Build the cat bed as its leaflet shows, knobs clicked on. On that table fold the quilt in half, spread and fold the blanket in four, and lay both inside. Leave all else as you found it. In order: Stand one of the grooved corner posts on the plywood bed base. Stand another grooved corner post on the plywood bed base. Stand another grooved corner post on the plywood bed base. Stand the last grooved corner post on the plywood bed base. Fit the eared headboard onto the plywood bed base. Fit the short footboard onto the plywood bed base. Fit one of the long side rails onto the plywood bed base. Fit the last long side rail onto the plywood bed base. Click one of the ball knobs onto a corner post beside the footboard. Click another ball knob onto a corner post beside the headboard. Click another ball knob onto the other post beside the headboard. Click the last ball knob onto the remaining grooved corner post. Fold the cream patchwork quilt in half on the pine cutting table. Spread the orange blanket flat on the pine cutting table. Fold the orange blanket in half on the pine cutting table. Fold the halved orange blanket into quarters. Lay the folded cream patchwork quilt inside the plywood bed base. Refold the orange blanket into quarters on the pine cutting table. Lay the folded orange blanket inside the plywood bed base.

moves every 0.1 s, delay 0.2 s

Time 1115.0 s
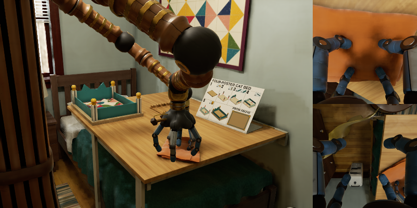C517 R523622499500600500523500597119t500431679i569500679m500569678r430500678e522513402 L537651577500600500444500583090t500555679i554500679m500445679r445500679e458523612

L479504493500494500500
L479503492500494500500i502500501
L479504492500494501500t500501500i503500501r501501500e494501507
L479504492499494501500e494500507
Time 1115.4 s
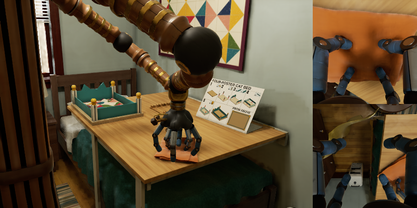C517 R523622499500600500523500597119t500431679i569500679m500569678r430500678e522513402 L530651574501600501437500577089t500554679i553500678m499446679r444500679e453524617

L480504493499494501500m502499501
L480504493500494501500r501501500
L479504492500494501500i504500502
L478504492500494501500
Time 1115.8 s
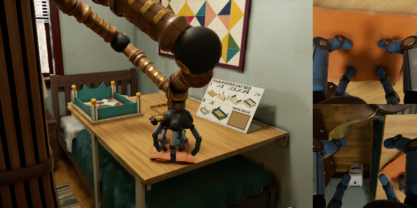C517 R523622499500600500523500597119t500431679i569500679m500569678r430500678e522513402 L523651571501600500430500571090t500554679i553500678m500445679r445500679e450524621

L479504493500494501500m502500500r501501500
L480504492500494500500i504501501
L480504493500494500500t500502501e493503505
L479504493500494501500m502500500e494502505
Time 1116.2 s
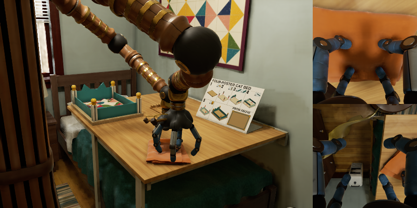C517 R522622499500600500523500597119t500431679i569500679m500569678r430500678e522513402 L515651568501600500424500565090t500554679i554499679m500445679r445500679e445526624

L479504493500494501500e492504504
L479504492500494501500i504501500e491505503
L479504492500494501500e491505503
L479504493500494501500i504501500e491505503
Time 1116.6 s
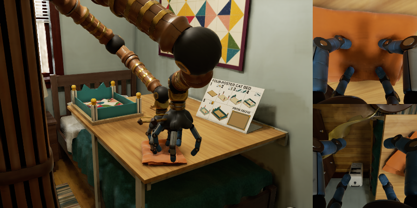C517 R523622499500600500523500597119t500431679i569500679m500569678r430500678e522513402 L508651566501600500418500557090t500555679i554500679m500445679r445500679e442528627

L480504493500494500500t500501500e491505503
L480504493500494500500e491505503
L480504493500494501500
L479504492500494501500t500502500m501500500
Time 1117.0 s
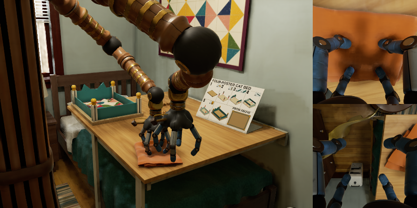C517 R523622499500600500523500597119t500431679i569500679m500569678r430500678e522513402 L500651563501600500413501549090t500555679i555500679m501445679r446500679e437530628

L479504492500494501500r500502499
L479504492500494501500i502501501
L480504493500494500500
L480504493500494500500
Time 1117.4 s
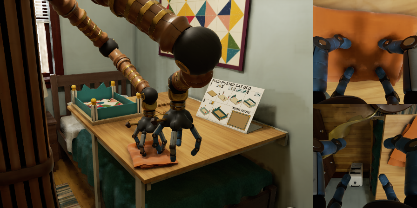C517 R523622499500600500523500597119t500431679i569500679m500569678r430500678e522513402 L493651560500600500409500542090t500555679i555500679m501445679r446500679e433532629

L479504493500494501500m500501500e491504501
L480504493500494501500r500501501e492504501
L480504493500494500500r499501501e490506501
L480504493500493500500e489506501
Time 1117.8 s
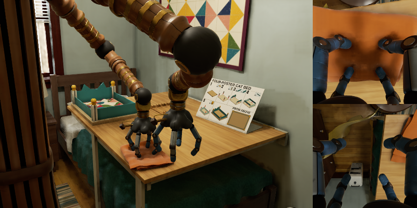C517 R523622499500600500523500597119t500431679i569500679m500569678r430500678e522513402 L485651557501600500405500532090t500555679i555500679m500445679r446500678e427535630

L481504493500494501500t500501501
L486504495500497501500
Lr500501501
hold
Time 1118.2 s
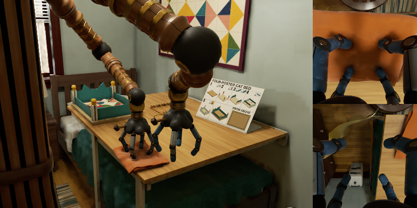C517 R523622499500600500523500597119t500431679i569500679m500569678r430500678e522513402 L478651554501600500403501524090t500555679i555500679m500445679r445500679e423538631

hold
L495504499
L492504497t500502500
L491504496
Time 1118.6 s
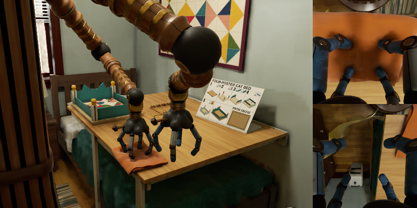C517 R523622499500600500523500597119t500431679i569500679m500569678r430500678e522513402 L477651554500600500403500524090t500554679i555500679m500445679r445500679e423538631

L491504496
L491504496
L491504496
L493504497
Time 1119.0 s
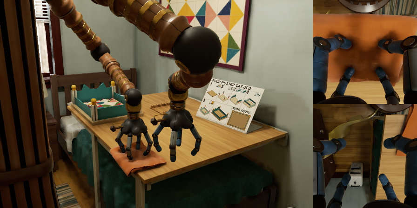C517 R522622499500600500523500597119t500431679i569500679m500569678r430500678e522513402 L475651553501600500403500524090t500555679i555500679m500445679r445500679e422538631

hold
Lt500502501r500501500
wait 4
L497502499
L497500499
L497499500
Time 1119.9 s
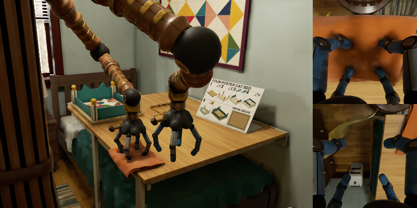C517 R523622499500600500523500597119t500431679i569500679m500569678r430500678e522513402 L474651552500600500403500524090t500555679i555500679m500445679r445500679e421539631

L497498500t500501500m501500500
L498498500i501500500
L499497500
hold
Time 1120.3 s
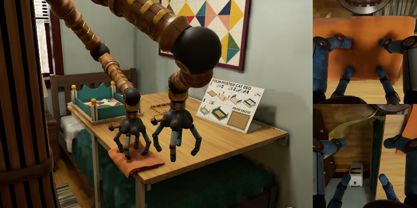C517 R523622499500600500523500597119t500431679i569500679m500569678r430500678e522513402 L473650552500600500403500524091t500556679i556501679m500445679r445501679e421538631

Lt500499500i499500500r500499500
L498501501m499500500
hold
Li499499500
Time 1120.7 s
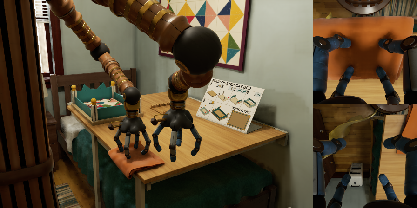C517 R523622499500600500523500597119t500431679i569500679m500569678r430500678e522513402 L473649552500600500403500524090t500555679i556501679m501445679r445500679e421538631

hold
L499498501t500505500i504500500m500495500r495500500
L499494501t500510500i510500500m500489500r489500500
L498489502t500515500i515500500m500484500r485500500
L497483503t500512500i513500500m500487500r487500500
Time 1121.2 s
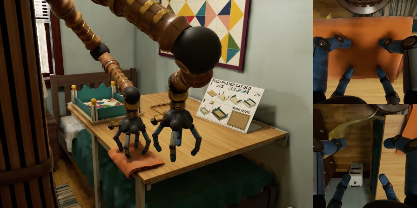C517 R523622499500600500523500597119t500431679i569500679m500569678r430500678e522513402 L473648552500600500403500524099t500560679i559500679m500441679r441500679e421537632

L496480506m500492500
L493479511
L490480518e494482520
L489484521500499500500
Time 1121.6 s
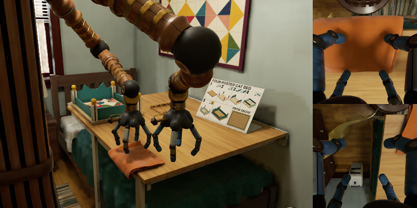C517 R523622499500600500523500597119t500431679i569500679m500569678r430500678e522513402 L472640554500600500403500524123t500571679i571500679m500429679r429500679e420535635

L489486524
L488486524
L489487522
L490489519
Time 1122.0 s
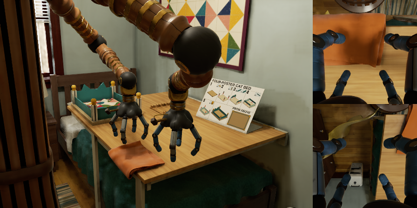C517 R523622499500600500523500597119t500431679i569500679m500569678r430500678e522513402 L468632564501600500403501523124t500572679i571500679m500428679r428500679e415528644

L492491515
L494494512
L496497507
hold
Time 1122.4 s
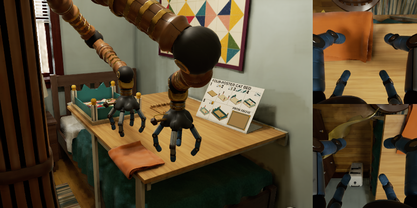C517 R522622499500600500523500597119t500431679i569500679m500569678r430500678e522513402 L465627572501600500403501523124t500572679i571500679m500428679r428500679e409522651

hold
hold
B498500500
B490500500
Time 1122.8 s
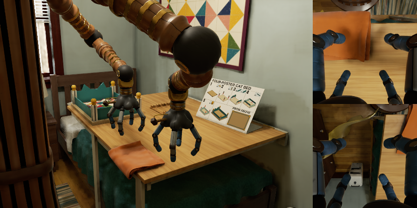C517 R523622499500600500523500597119t500431679i569500679m500569678r430500678e522513402 L464627573500600500403500523124t500572679i571500679m500428679r428500679e408521652

B479500500
B469499500
B460499500
B451499500
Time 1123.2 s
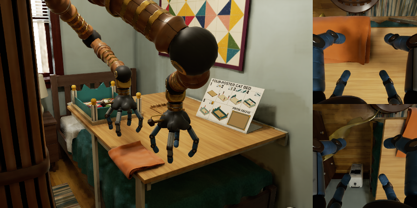C517 R518622496500600500523500597119t500431679i569500679m500569678r430500678e518513400 L460627570500600500403500523124t500572679i571500679m500428679r428500679e404521650

B444499500
L499501501 B440499501
B437499501
B434499500
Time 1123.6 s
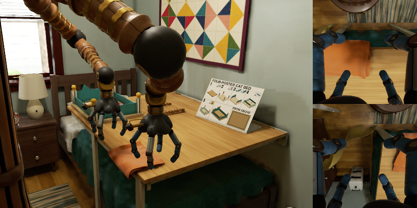C517 R494621480501600500523500597119t500431679i569500679m500569678r430500678e496513385 L435626554501600501403501523124t500572679i571500679m500428679r428500679e381521635

B435499500
B439499501
B443499501
B447499500
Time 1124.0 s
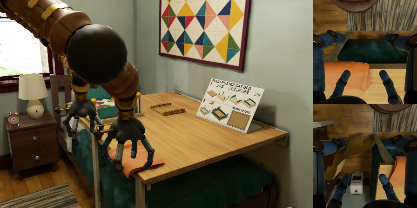C517 R471622466500600500523500597119t500431679i569500679m500569678r430500678e473514373 L413627540500600500403500523124t500572679i572500679m500428679r428500679e358520619

B453499500
B461500500
B471500500
B482500500
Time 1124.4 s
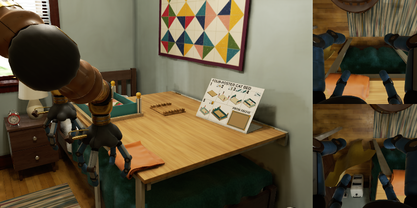C517 R454621455501600500523500597119t500431679i569500679m500569678r430500678e459513363 L396626529501600501403501523124t500572679i572500679m500428679r428500679e344520610

B492500500
hold
hold
hold
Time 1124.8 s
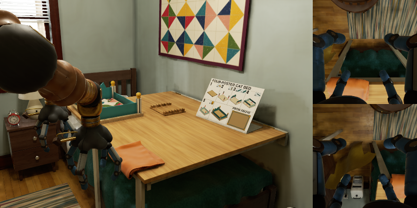C517 R449622452500600500523500597119t500431679i569500679m500569678r430500678e451514359 L391627526501600500403500523124t500572679i572500679m500428679r428500679e336520605

hold
hold
hold
hold
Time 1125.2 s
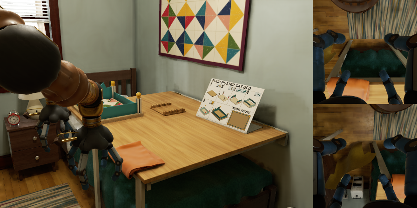C517 R449622452500600500523500597119t500431679i569500679m500569678r430500678e451513358 L391626525500600500403500523124t500572679i572500679m500428679r428500679e336520606

hold
hold
R502503505501500498500t500498500i502500500m500502500r498500500 L504503505501500498500
R503506510502500496500t500497500i503500500m500503500 L507505508502500496500
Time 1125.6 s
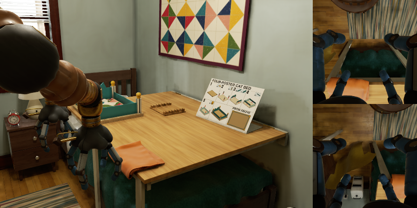C517 R449622452500600500523500597119t500431679i569500679m500569678r430500678e451513358 L391626526500600500403500523124t500572679i572500679m500428679r428500679e336520605

R505509515504500495500 L512507512503500495500
R507512519505500493500 L516509516505500493500
R509515523506500490500 L519512519506500491500
R510517527507500489500 L521513522507500489500
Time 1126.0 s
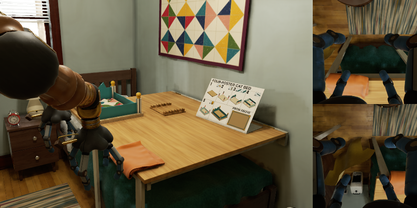C517 R451625457508600505523493597124t500428679i572500679m500572678r429500678e449518360 L396629530509599505403507523124t500572679i572500679m500428679r428500679e335521605

R511517527507500489500 L522513523507500489500
R510517527507500489500 L522513522507500489500e493505499
R510517528507500488500 L522513522507500489500e493506498
R510517527507500488500 L522514522507500488500e491508497
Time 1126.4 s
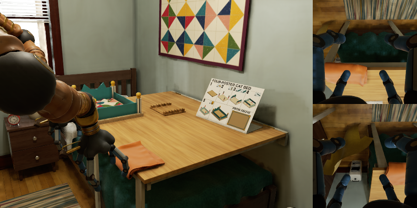C517 R457632469524596515521480596124t500428679i572500679m500572678r428500678e445527365 L406634540524596515405520524124t500572679i572500679m500428679r428500679e334523604

R509518527508500488500 L521516522507500488500e490511495
R507519526508500488500 L519517521507501489500
R505518522508500489500 L515516517508500489500
R504516517508500489500 L510515512508500488500
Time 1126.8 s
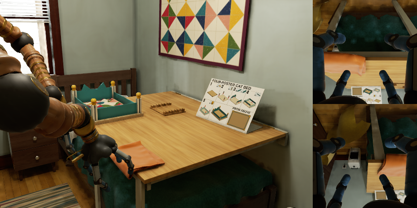C517 R461639480540588524516467593124t500428679i572500679m500572678r428500678e438538370 L416639549540588524410533527124t500572679i572500679m500428679r428500679e333527602

R503516514507500488500 L508514509507500488500
R502516514507500488500 L507513509507500489500
R501516515507500488500 L506514509507500489500
R501516514507500488500 L506516509507500488500
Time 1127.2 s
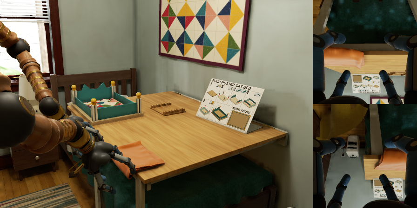C517 R463645487554577533510455589124t500428679i572500679m500572678r428500678e428547373 L421644553554577533416545531124t500572679i572500679m500428679r428500679e329534597

R500517514508500489500 L506517508507500488500
R500517514508500489500 L506516508508500489500
R501517514507500489500 L505516508508500489500
R501517514507500488500 L506516508507500489500e496515484
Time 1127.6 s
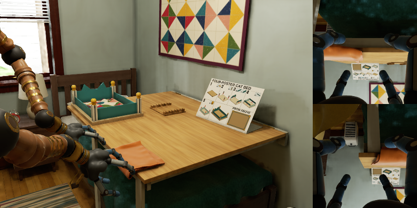C517 R464651493566563540501445583124t500428679i572500679m500572678r428500678e417555377 L424650557566563541425555537124t500572679i572500679m500428679r428500679e325542590

R501517514507500488500 L506516508507500489500e498514482
R501517514507500489500 L506516508507500489500
R501516513507500490500 L505515508506500490500
R500514511506500491500 L504513507505500491500
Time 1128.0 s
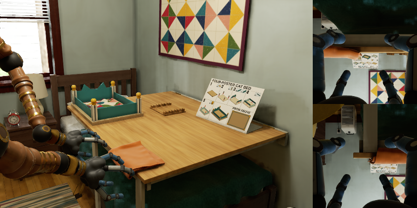C517 R465657499576546546491438578124t500428679i572500679m500572678r428500678e407563387 L427655561575546547435563543124t500572679i572500679m500428679r428500679e326549581

R501510509504500494500 L504511505504500494500
R502508507503500496500 L503508503503500496500
L502505502
hold
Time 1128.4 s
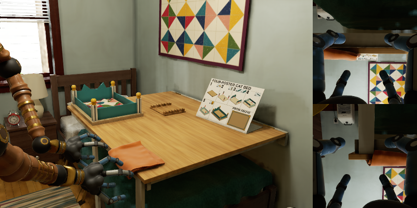C517 R465661503580535549485434573124t500428679i572500679m500572678r428500678e402566395 L428659563580535549442566547124t500572679i572500679m500428679r428500679e327554573

hold
hold
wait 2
R502503503 L502503501
R503504504 L503504501
